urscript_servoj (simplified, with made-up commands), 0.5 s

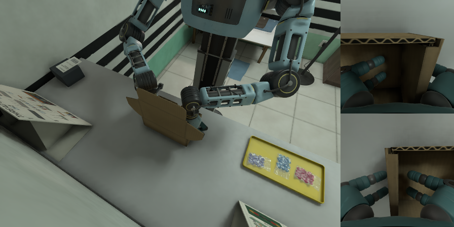R joints 39 25 -58 89 48 -96 -39, 439 -110 13, -8 0 -100, 2 100 0, 33, tips 19 -25 110, 19 25 109, -19 25 109, -19 -25 109. L joints 44 20 -67 86 45 -94 -35, 445 83 4, -1 8 -100, 3 100 8, 44, tips 19 30 114, 19 -30 114, -19 -30 114, -19 30 114. Torso joints 792. Base. Camera 793 179 653, -50 -28 -82, -48 88 -1
right: servoj([0.6769, 0.4296, -1.0073, 1.5548, 0.8436, -1.6723, -0.6774])
right: rq_move(179)
right: set_thumb([0.019, -0.025, 0.110])
right: set_index([0.019, 0.025, 0.109])
right: set_middle([-0.019, 0.025, 0.109])
right: set_ring([-0.019, -0.025, 0.109])
left: servoj([0.7607, 0.3553, -1.1636, 1.4963, 0.7866, -1.6344, -0.6149])
left: rq_move(155)
left: set_thumb([0.019, 0.030, 0.114])
left: set_index([0.019, -0.030, 0.114])
left: set_middle([-0.019, -0.030, 0.114])
left: set_ring([-0.019, 0.030, 0.114])
set_torso([0.792])
set_base([0.000, 0.000, 0.0000])

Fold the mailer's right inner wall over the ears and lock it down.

right: servoj([0.6356, 0.5670, -0.8238, 1.8157, 1.0078, -1.6338, -0.6725])
right: rq_move(178)
right: set_index([0.019, 0.026, 0.109])
right: set_middle([-0.019, 0.026, 0.109])
right: set_ring([-0.019, -0.026, 0.109])
left: servoj([0.7629, 0.3384, -1.1744, 1.4553, 0.7853, -1.6392, -0.6225])
left: rq_move(153)
left: set_index([0.019, -0.031, 0.114])
left: set_middle([-0.019, -0.040, 0.118])
left: set_ring([-0.019, 0.031, 0.115])
set_base([0.000, 0.000, 0.0001])
